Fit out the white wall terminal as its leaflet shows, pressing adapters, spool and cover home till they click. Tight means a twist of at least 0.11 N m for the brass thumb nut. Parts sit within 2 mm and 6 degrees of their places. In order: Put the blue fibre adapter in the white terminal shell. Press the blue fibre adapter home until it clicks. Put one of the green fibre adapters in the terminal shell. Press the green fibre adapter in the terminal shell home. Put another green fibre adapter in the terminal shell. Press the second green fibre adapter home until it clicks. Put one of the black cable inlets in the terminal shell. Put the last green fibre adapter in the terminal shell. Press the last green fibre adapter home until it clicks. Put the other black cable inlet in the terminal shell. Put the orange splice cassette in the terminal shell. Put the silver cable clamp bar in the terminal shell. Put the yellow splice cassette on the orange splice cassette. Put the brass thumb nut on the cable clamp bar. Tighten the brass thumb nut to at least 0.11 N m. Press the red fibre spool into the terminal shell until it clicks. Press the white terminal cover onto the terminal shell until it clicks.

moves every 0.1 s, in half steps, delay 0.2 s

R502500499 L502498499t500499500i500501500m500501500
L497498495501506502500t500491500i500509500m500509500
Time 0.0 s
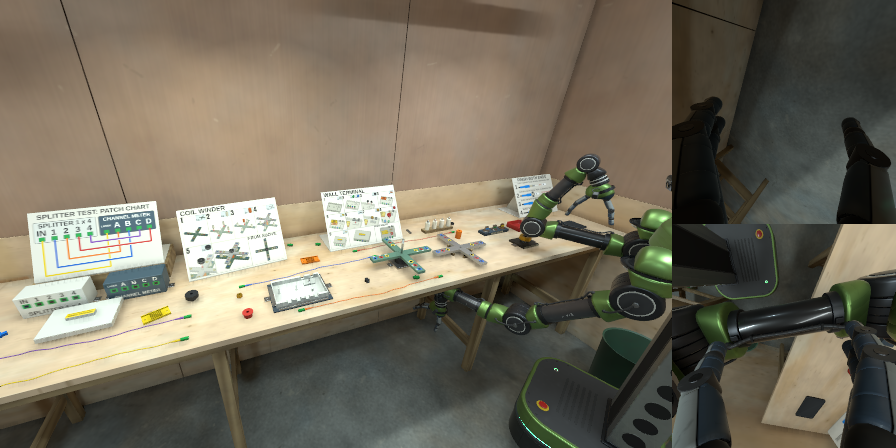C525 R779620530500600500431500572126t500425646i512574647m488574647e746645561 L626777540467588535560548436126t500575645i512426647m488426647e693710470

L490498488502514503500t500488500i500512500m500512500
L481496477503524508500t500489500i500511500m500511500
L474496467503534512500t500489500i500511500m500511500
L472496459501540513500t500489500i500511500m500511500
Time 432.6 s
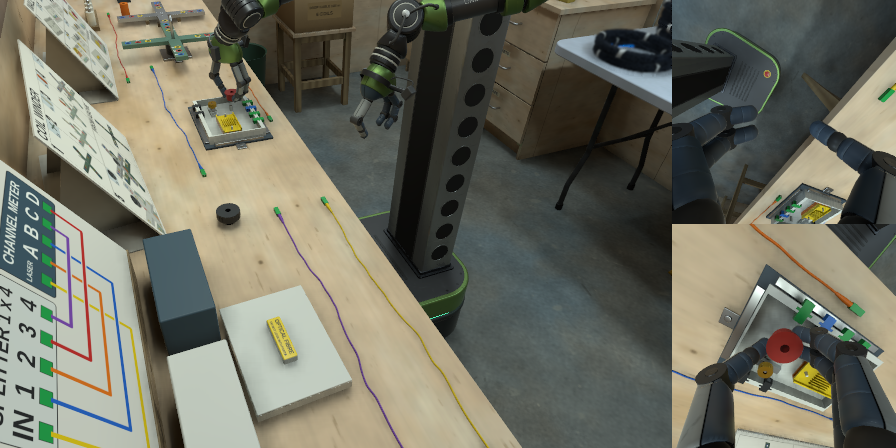C540 R437658563505600497587494451022t500478645i512517646m488517646e510580613 L526646503500600500433500426052t500535632i512466633m488466633e618559520

R499506497
hold
hold
R499500502
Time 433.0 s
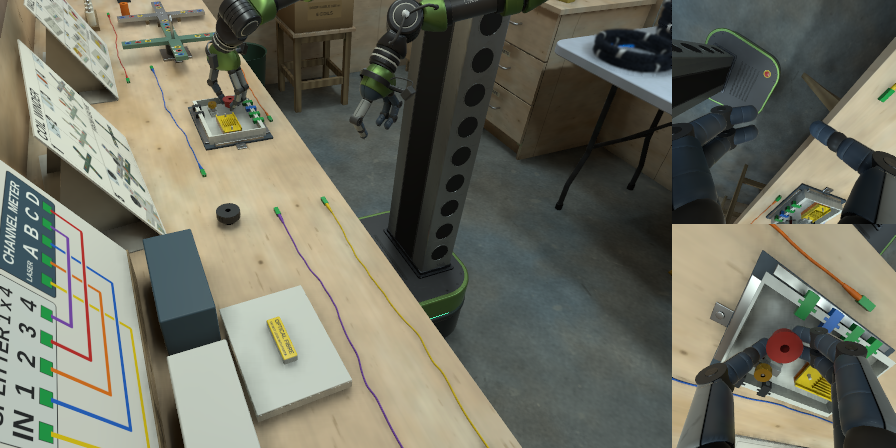C540 R437660562505600498587494451022t500478645i512517646m488517646e509579612 L526646503500600500433500426052t500535632i512466633m488466633e618559520

R501500503
hold
hold
R502500501
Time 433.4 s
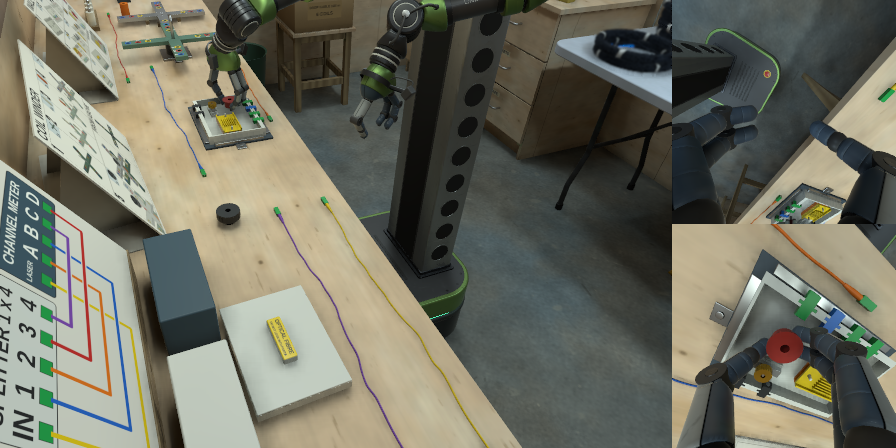C540 R436660562505600497587494451022t500478645i512517646m488517646e509579612 L526646503500600500433500426052t500535632i512466633m488466633e618559520

R500502500
hold
R500504500
hold
hold
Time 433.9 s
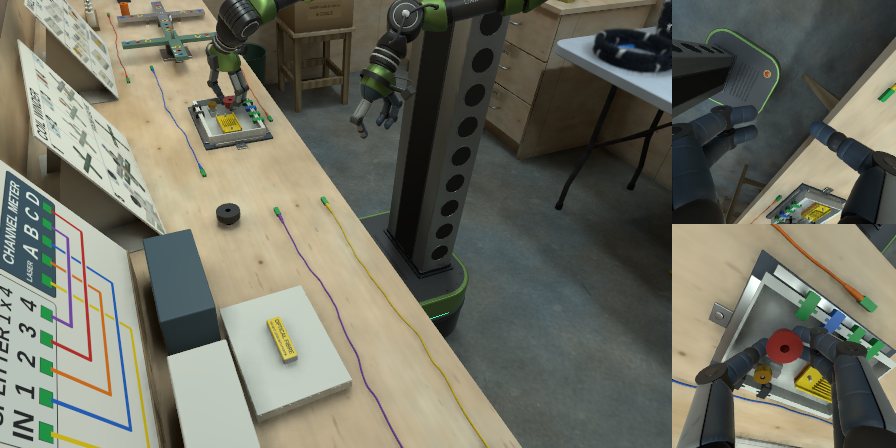C540 R437660562505600497587494451022t500478645i512517646m488517646e509579612 L526646503500600500433500426052t500535632i512466633m488466633e618559520

hold
hold
R502502501
R502506501
R501510503
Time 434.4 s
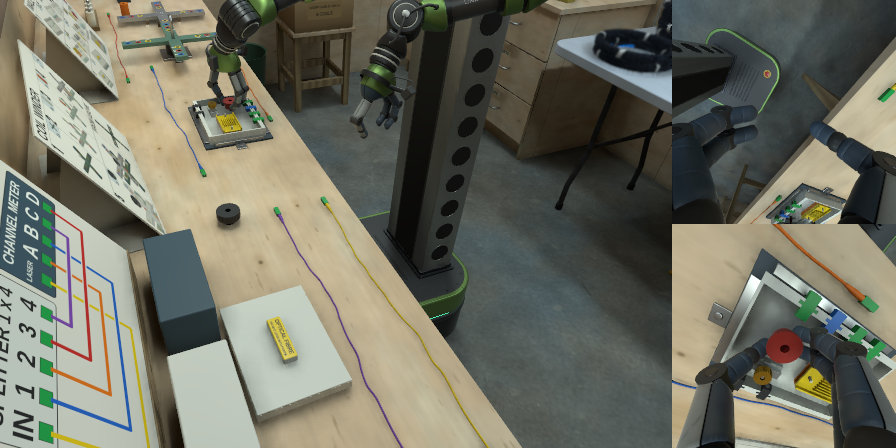C540 R437661562505600497587494451022t500478645i512517646m488517646e508579612 L526646503500600500433500426052t500535632i512466633m488466633e618559520

R499510502
hold
hold
hold
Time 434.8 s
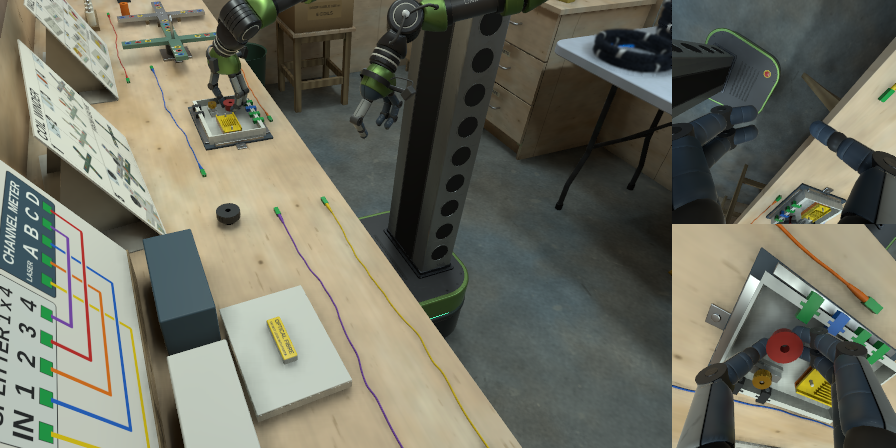C540 R436662562505600497587494451022t500478645i512517646m488517646e508579611 L526646503500600500433500426052t500535632i512466633m488466633e618559520

hold
Rt500503499i500497499m500496499
Rt500501500i500499500m500499500
Rt500498500i500502500m500502500
Rt500497500i500503500m500503500
R502500501t500498500
Ri500501500
R502498501t500496500i500506500m500506500
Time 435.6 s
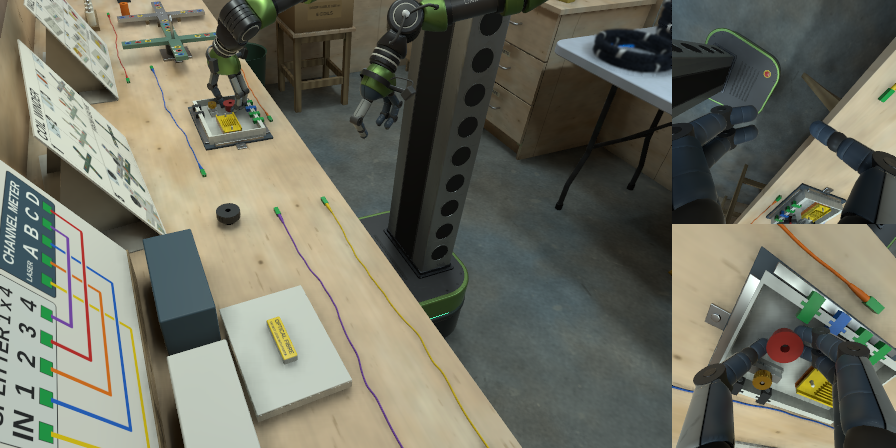C540 R436663562505600497587494451027t500475645i512520647m488520647e508579611 L526646503500600500433500426052t500535632i512466633m488466633e618559520

R502496501t500495500
R502492501t500492500i500508500m500507500
R502490501t500497500i500505500
R499488502
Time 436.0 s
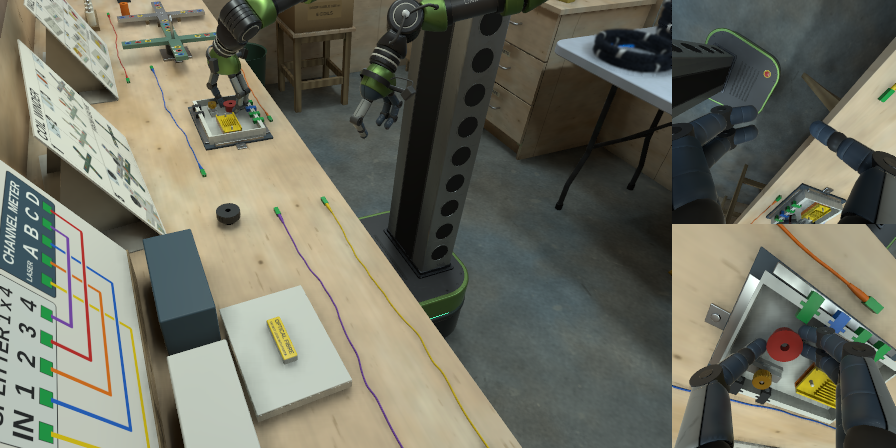C540 R437662562505600497587494451036t500471645i512525647m488525647e508579611 L526646503500600500433500426052t500535632i512466633m488466633e618559520

R499484502
R499478502
R502472501
R502474501501500503500t500508501i500491500m500491500
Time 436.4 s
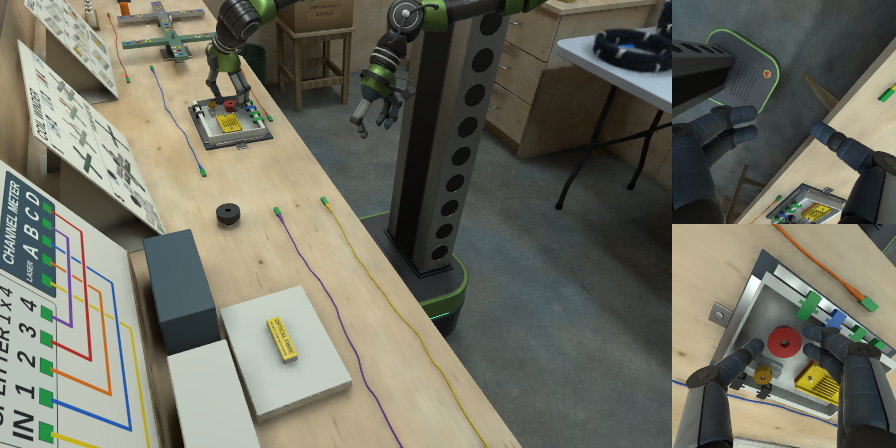C540 R436660562505600497587494451042t500469645i512529647m488528647e508579612 L526646503500600500433500426052t500535632i512466633m488466633e618559520

R504480502503500508500t500511501i500488500m500488500
R503486503504500510500t500512500i500488500m500487500
Rt500503499i500498499m500498499
R501500503t500506498i500495499m500495499
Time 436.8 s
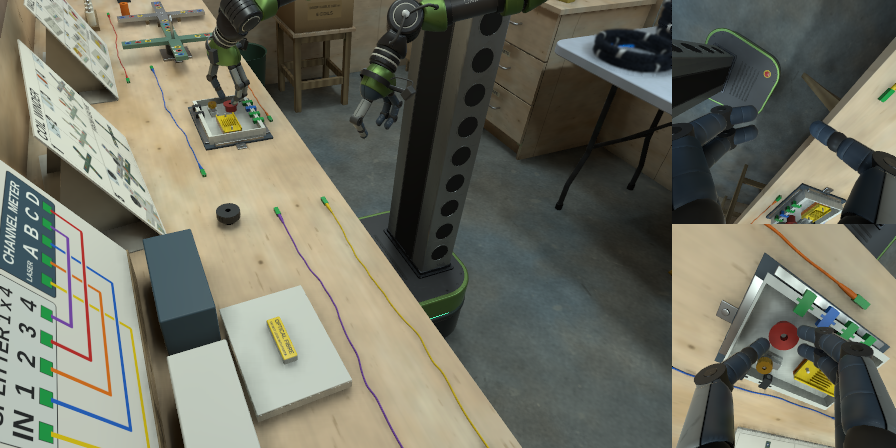C540 R437656562503600498587497451026t500477646i512520647m488520647e510580613 L526646503500600500433500426052t500535632i512466633m488466633e618559520

R500508500t500501500i500499500m500499500
R500514500t500504499i500496499m500496499
R500514500t500506498i500495498m500495498
R500514500t500502500i500498500m500499500
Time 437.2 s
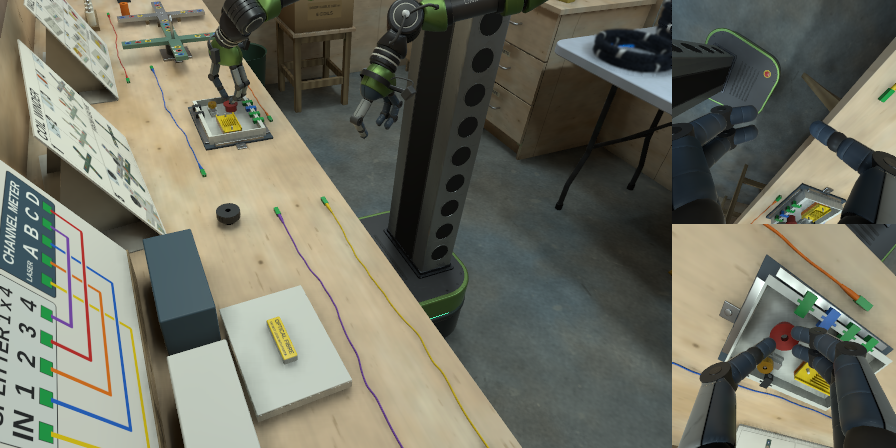C540 R437657562500600499587499451016t500482645i512516646m488516646e510580613 L526646503500600500433500426052t500535632i512466633m488466633e618559520

R502514501t500499501i500501501
R502514501t500501500i500499500m500498500
R502518501t500505498i500496499m500495499
R501520503
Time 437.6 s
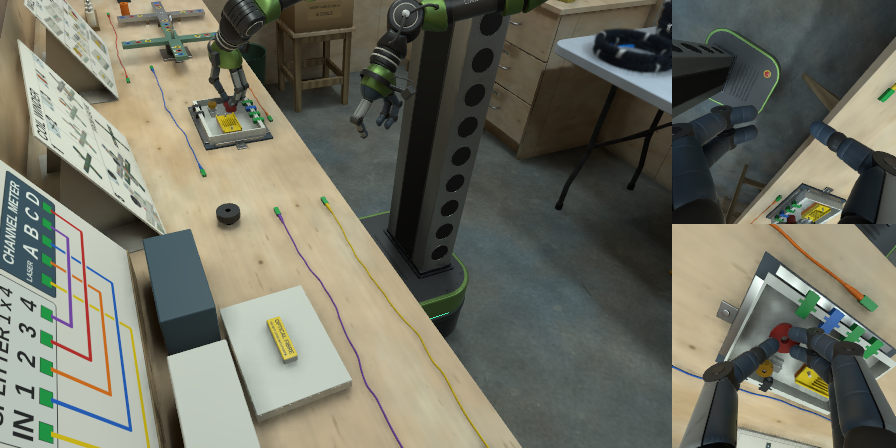C540 R437658562500600499587500451009t500486644i512513645m488513645e510580613 L526646503500600500433500426052t500535632i512466633m488466633e618559520

R501522503
R500522504t500502500
R498520504
hold
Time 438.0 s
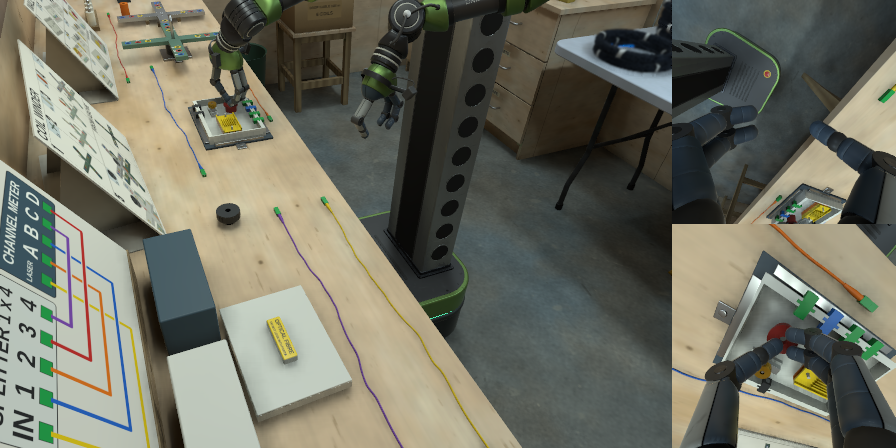C540 R437659561500600499587500451002t500490642i512510644m488509644e510579612 L526646503500600500433500426052t500535632i512466633m488466633e618559520

hold
R498506504
R498492504
R498482504t500498501i500501501m500501501
R498474504t500494502i500505502m500506502
R501460503t500491503i500508502m500509502
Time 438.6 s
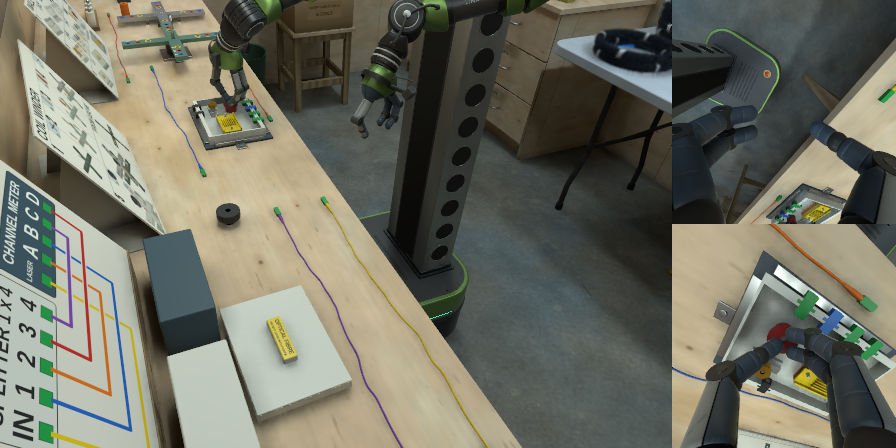C540 R437659562500600499587499451001t500491642i512510644m488509644e510580613 L526646503500600500433500426052t500535632i512466633m488466633e618559520

R504448502t500492503i500508502m500509502
R502432501t500486501i500513501m500514501
R502426501t500488500i500512500m500512500
R500444500
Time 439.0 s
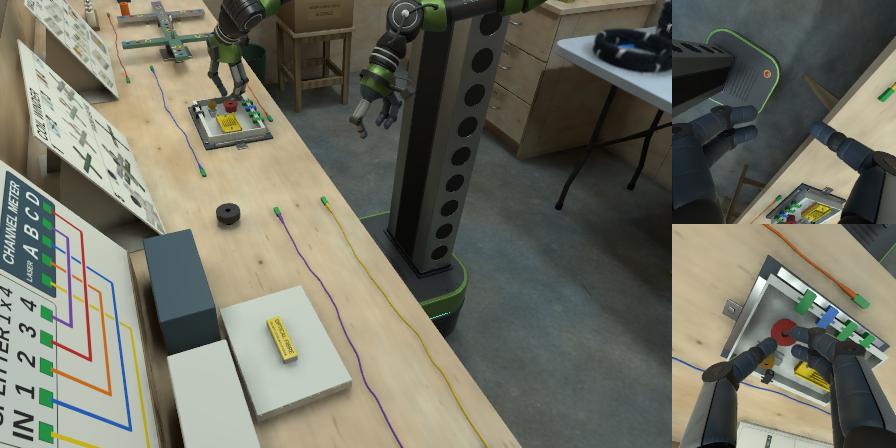C540 R436653562500600499587499451016t500483645i512516646m488516646e511580614 L526646503500600500433500426052t500535632i512466633m488466633e618559520

R501468503i500504500m500504500
hold
hold
hold
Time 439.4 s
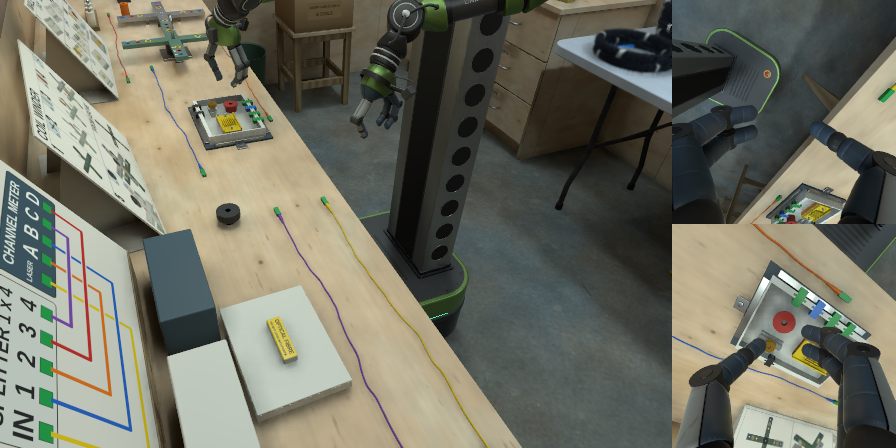C540 R437643562500600499587499451039t500471645i512528646m488528647e512580615 L526646503500600500433500426052t500535632i512466633m488466633e618559520

hold
R521502513500494506500t500501500i500499500m500499500
R544504524497488512500t500505499i500496499m500496499
R571508542496480520500t500501500i500499500m500499500
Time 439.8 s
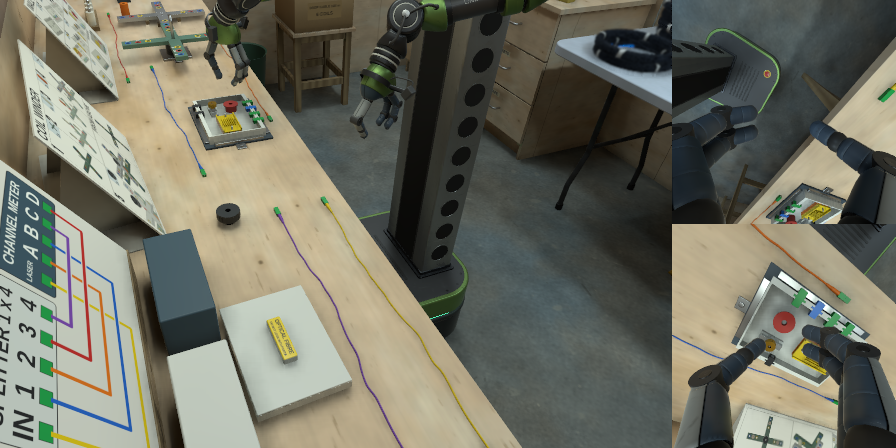C540 R437643562500600499587500451039t500471645i512528647m488528647e512580615 L526646503500600500433500426052t500535632i512466633m488466633e618559520

R587508551494476526500t500504499i500497499m500497499
R593508558491474529500t500501500i500499500m500499500
R589506556491474529500t500504500i500497500m500497500
R572506545489478526500t500500501i500500501m500500501
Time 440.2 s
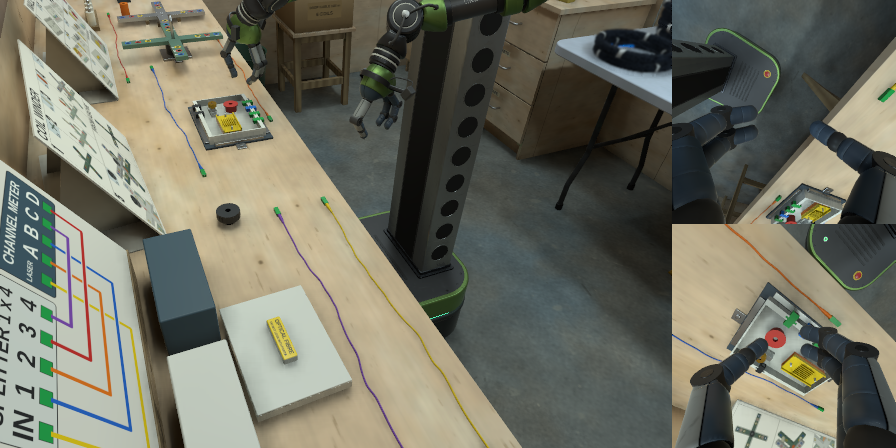C540 R449645569487599496592510462033t500475645i512525646m488525646e526579631 L526646503500600500433500426052t500535632i512466633m488466633e618559520

R552504532492482520500t500499501
R529504518
hold
Rt500499500
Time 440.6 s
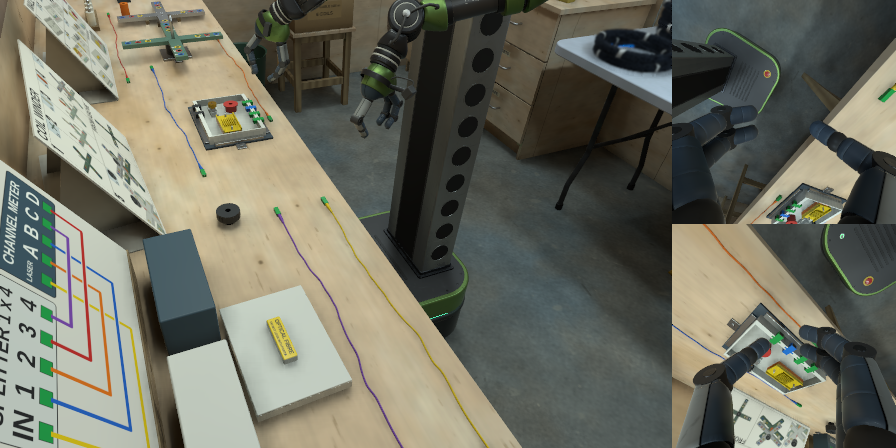C540 R459645575476597490594520471032t500475646i512525647m488525647e534575645 L526646503500600500433500426052t500535632i512466633m488466633e618559520

hold
hold
B500502500
B500508500
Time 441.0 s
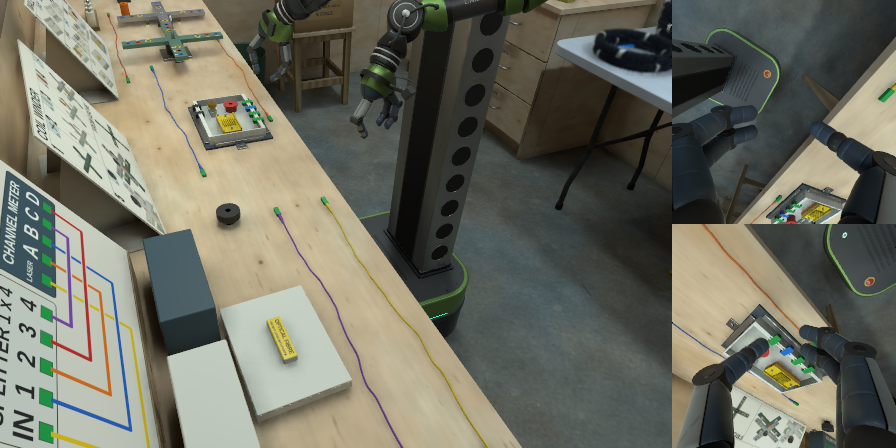C540 R460645576475596489594521472034t500474646i512525647m488525647e535574648 L526646503500600500433500426052t500535632i512466633m488466633e618559520

B500516500
B500525500
R503498493 B500534500
B500541500
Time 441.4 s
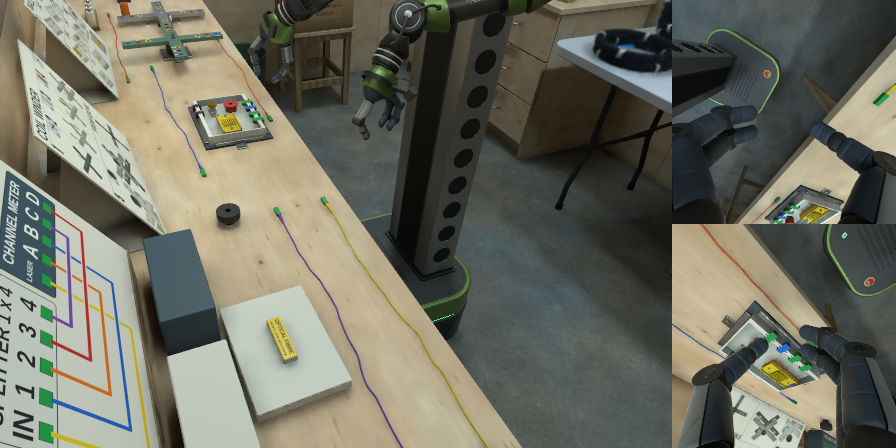C540 R462646571475596488594521472034t500474646i512525647m488525647e537574642 L528646498500600499433500426052t500535632i512466633m488466633e620559514

B500548500
B500553501
B500558501
B500562500
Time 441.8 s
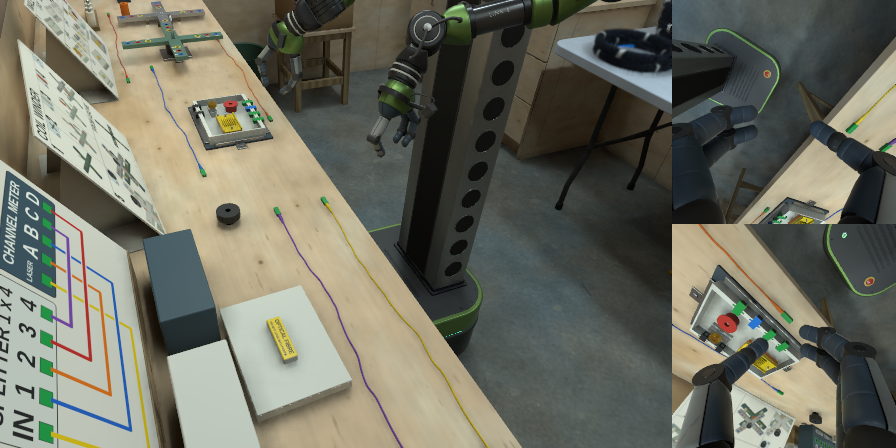C540 R470645551475596488594521472034t500474646i512525647m488525647e545574623 L536646478500600500433500426052t500535632i512466633m488466633e628559496

B500565500
B500566500
B500566500
B499565500
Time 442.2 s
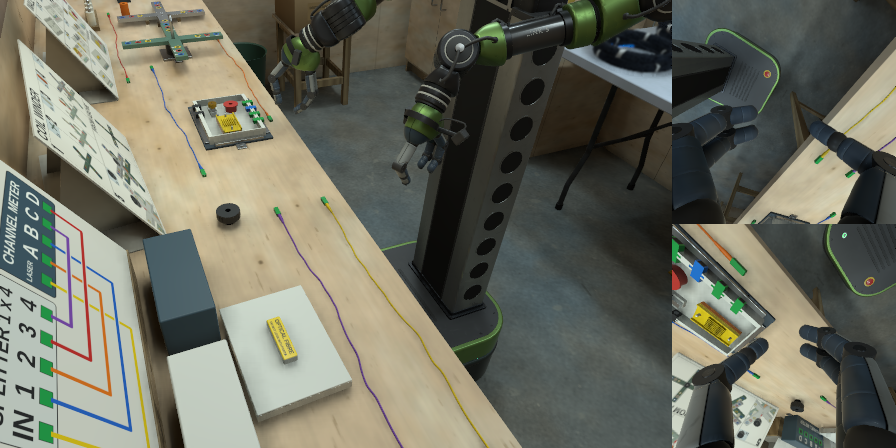C540 R480645526475596489594521472034t500474646i512525647m488525647e555574598 L546646453500600500433500426052t500535632i512466633m488466633e638559470

B499563501
B500560501
B500556500
B500550500
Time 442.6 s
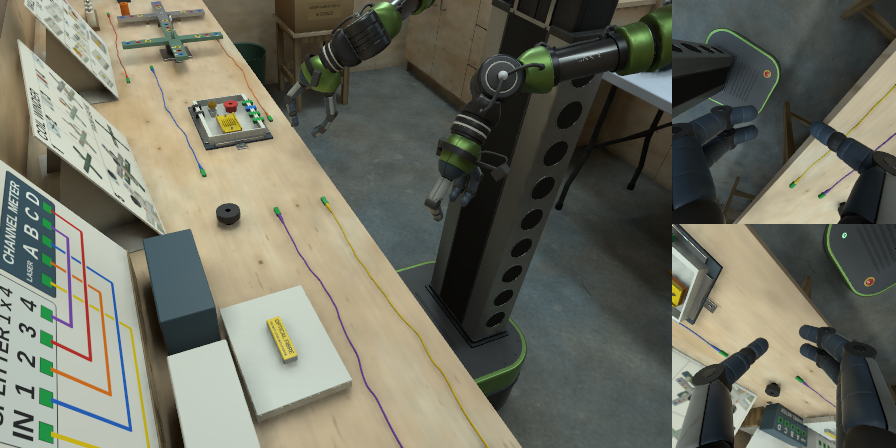C540 R491645500475596489594521473034t500474646i512525647m488525647e566574572 L557646427500600500433500426052t500535632i512466633m488466633e649559445

B500544500
B500537500
B500529500
B500521501
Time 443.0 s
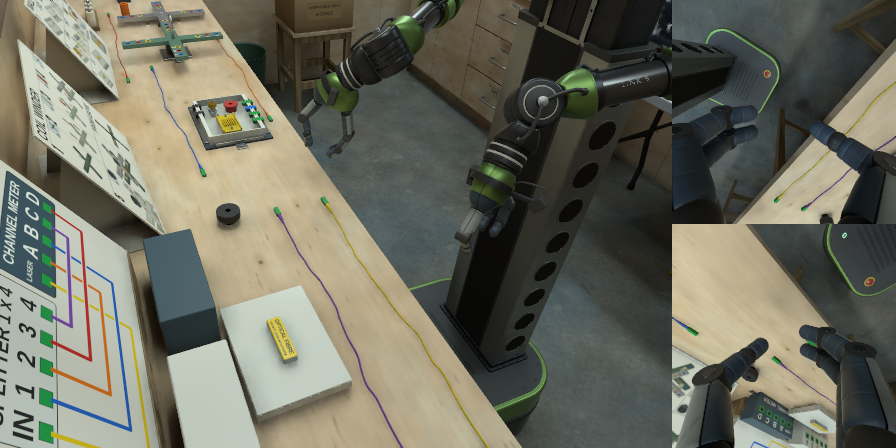C540 R499645481475596489594521473034t500474646i512525647m488525647e573574554 L565646408500600500433500426052t500535632i512466633m488466633e657559426

B500513500
B501506500
B507506500
B517512500
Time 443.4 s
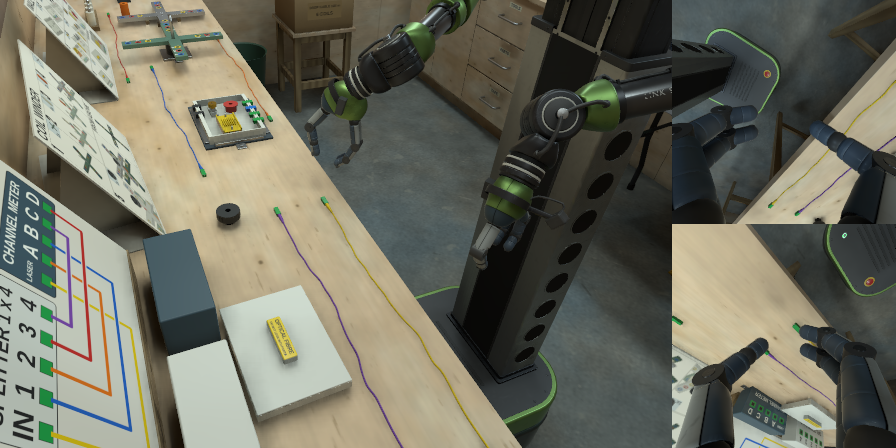C540 R501645476475596489594521473034t500474646i512525647m488525647e576574548 L567646403500600500433500426052t500535632i512466633m488466633e659559421

B528521500
B537528500
B543534500
R498500490502500501500 B548537500
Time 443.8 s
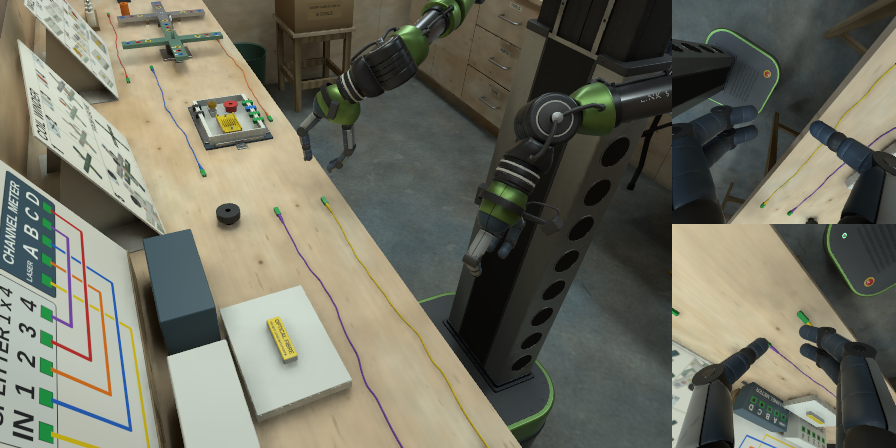C540 R494645466475596488594521472034t500474646i512525647m488525647e568574536 L560646393500600499433499426052t500535632i512466633m488466633e652559410

B549538500
B548537500
B545534500
B539530500
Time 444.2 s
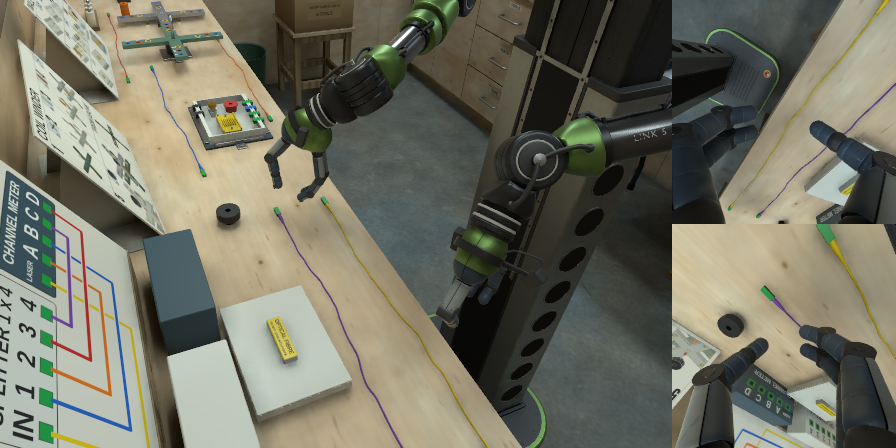C540 R482645443475596489594521473034t500474646i512525647m488525647e558574519 L548647371500600500433500426052t500535632i512466633m488466633e642559392

B531524500
B522517500
B512508500
hold
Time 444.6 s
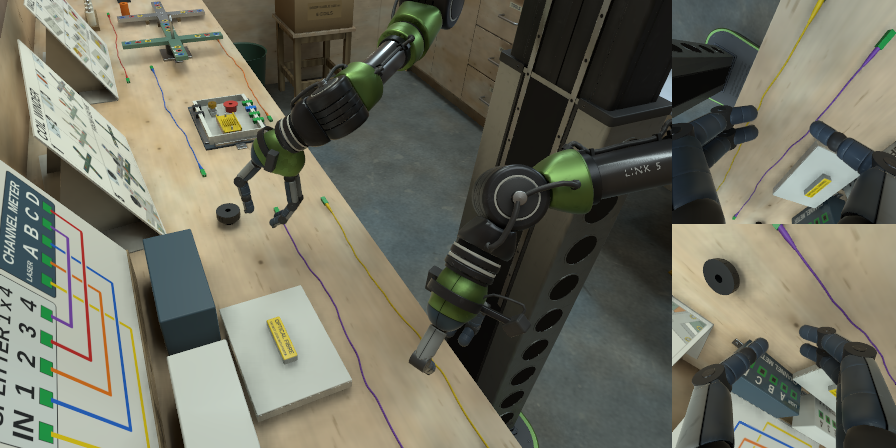C540 R471645425475596489594521473034t500474646i512525647m488525647e546574498 L538647352500600501433500426052t500535632i512466633m488466633e630559371

hold
hold
hold
hold
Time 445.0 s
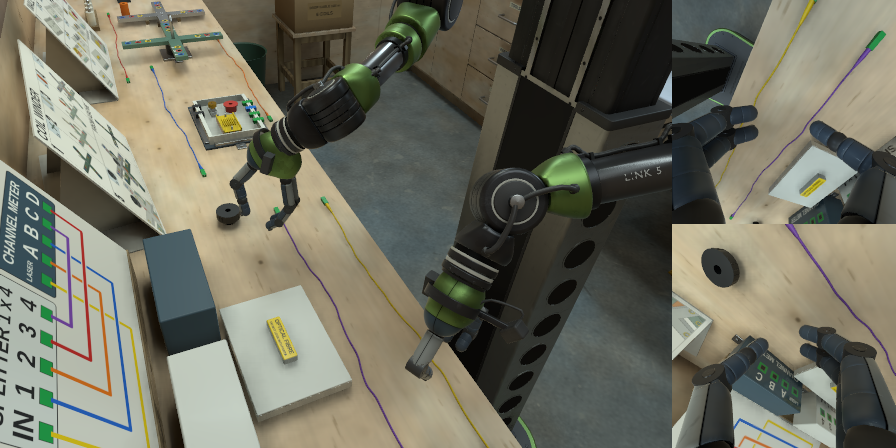C540 R471645426475596489594521473034t500474646i512525647m488525647e546574498 L538646353500600500433500426052t500535632i512466633m488466633e630559369

R497502492
R500502478502494496500
R503502460506486492500
R506502433508476486500
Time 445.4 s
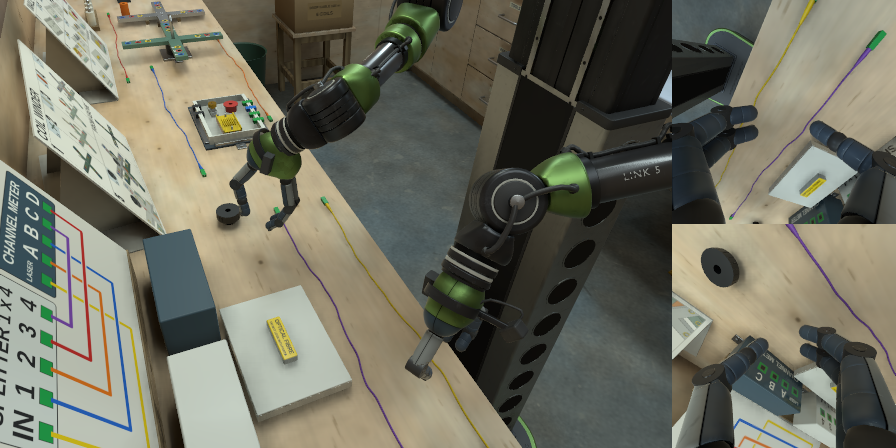C540 R471645425475596489594521473034t500474646i512525647m488525647e546574497 L537646352500600500433500426052t500535632i512466633m488466633e629559370

R505504414509468482500
R507504399510464480500
R508504393510464480500
R510504387510462480500
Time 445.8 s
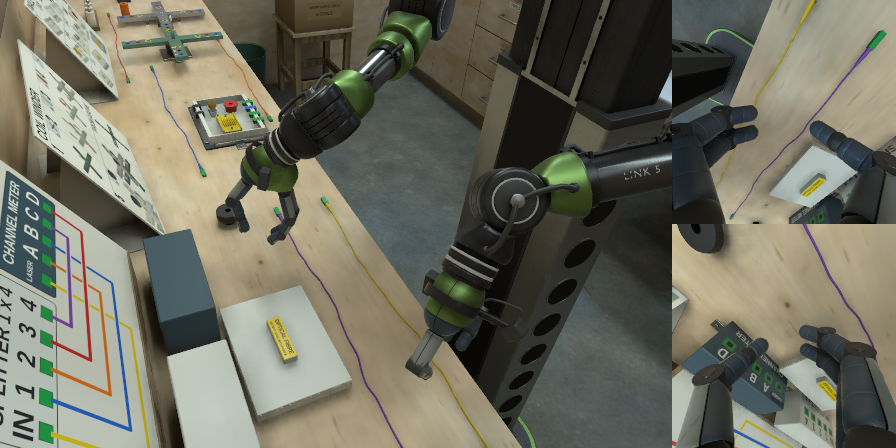C540 R472646414484598490598515487034t500474646i512525647m488525647e541576492 L538646352500600500433500426052t500535632i512466633m488466633e629559370

R514504387509462482500
R519504385509460484500
R525506383510460487500
R531508383509460489500
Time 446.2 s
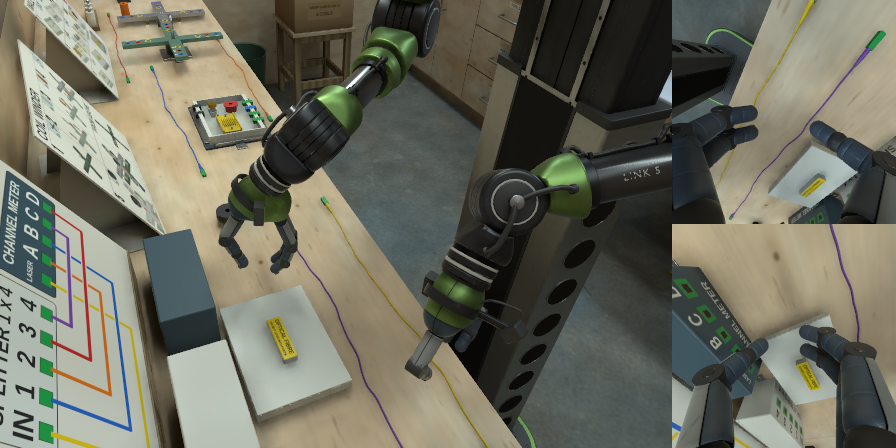C540 R474647396496600495600505509034t500474646i512525647m488525647e533579479 L537646352500600500433500426052t500535632i512466633m488466633e629559370

R534512386508460492500
R533516405507468494500
R525518430504476495500
R517514459502486496500
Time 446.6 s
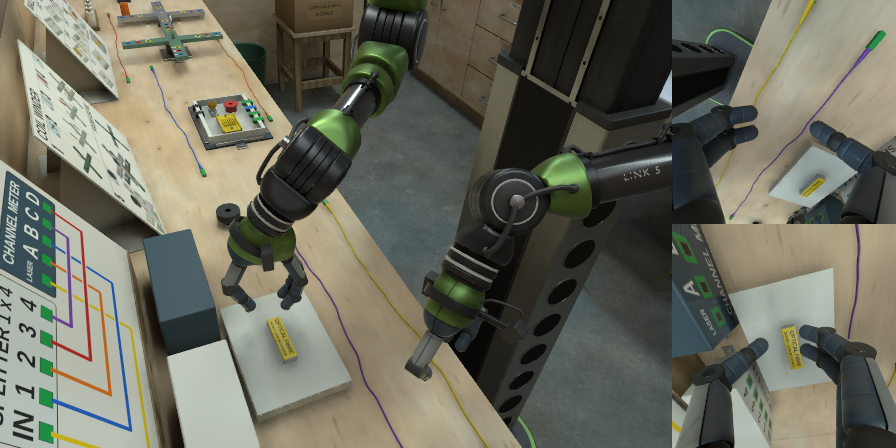C540 R480649375502600501594498533034t500474646i512525647m488525647e525580460 L537646352500600500433500426052t500535632i512466633m488466633e629559370

hold
hold
hold
hold
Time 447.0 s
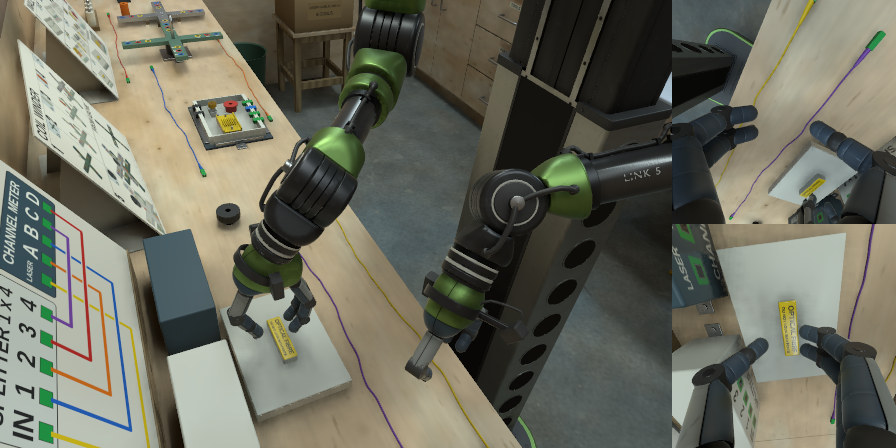C540 R482651370504600502592496539034t500474646i512525647m488525647e523579456 L537646352500600500433500426052t500535632i512466633m488466633e629559370

hold
R507516505499498502500
R511530509499496502500
R511538509
R508538508
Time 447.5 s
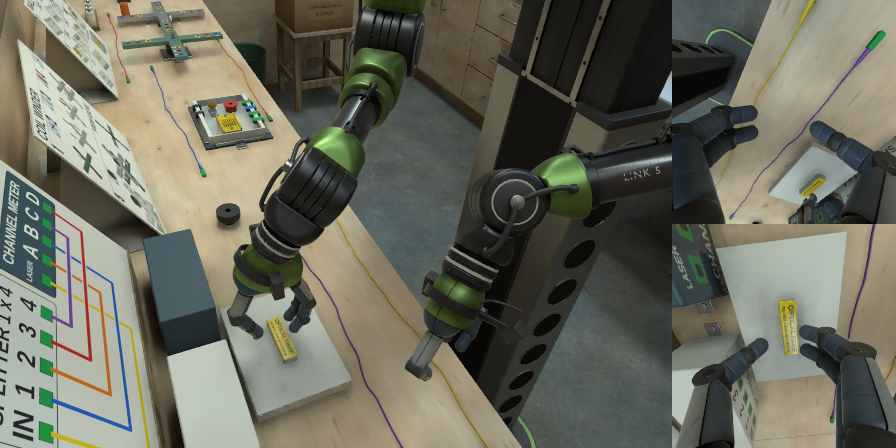C540 R482652370503600502592496539034t500474646i512525647m488525647e523579456 L537646352500600500433500426052t500535632i512466633m488466633e629559370

R505532504
R501524503
hold
R499506502
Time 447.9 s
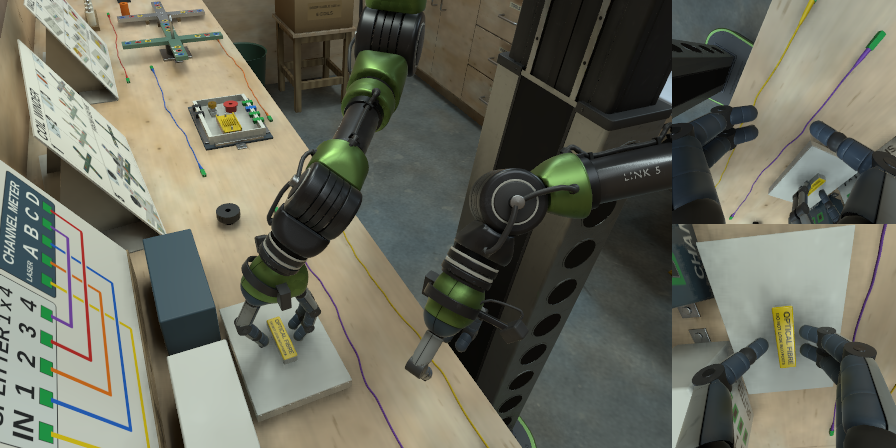C540 R484658371503600502591497541034t500474646i512525647m488525647e524579456 L537646352500600500433500426052t500535632i512466633m488466633e629559370

hold
Rt500504500i500495500m500495500
Rm500494500
Rt500504500i500494500m500494500
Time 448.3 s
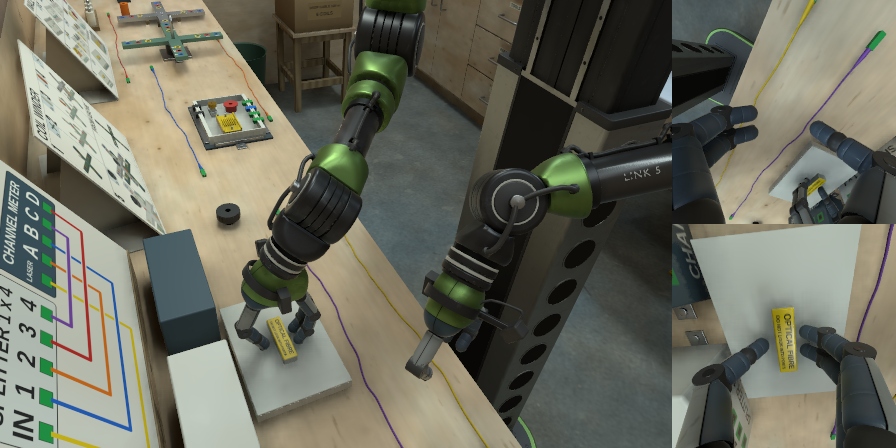C540 R484659371502600501591497541033t500475645i512525647m488525647e524579456 L538646352500600500433500426052t500535632i512466633m488466633e629559370

Rt500505500i500494500m500494500
Ri500499499m500499499
Rt500505500i500500499
Rt500505500
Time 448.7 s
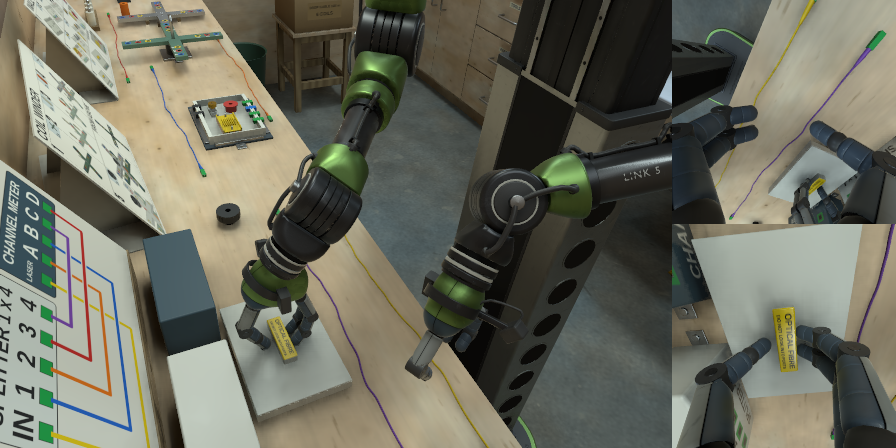C540 R484659371502600501591497541024t500479645i512520647m488520647e524579456 L538646352500600500433500426052t500535632i512466633m488466633e629559370

Rt500505500
Rt500505500
Rt500506500m500499500
R503504503t500506500i500499500
